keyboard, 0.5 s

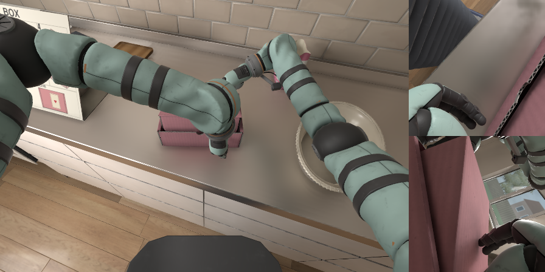R 44 406 440, -53 84 11, -74 -39 -55, 81, tips 13 -7 104, 16 88 104, 3 86 105. L 50 412 288, 29 62 73, 3 -77 64, 25, tips 13 -26 103, 18 -60 105, 3 -67 105. Base. Head 0 49. Camera 489, 0 82 57, 100 0 0

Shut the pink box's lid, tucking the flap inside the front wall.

R> x16 index 3 -2 1 L> a28 r52 s10 x10 thumb 0 -14 0 index 0 11 0 middle 0 5 0
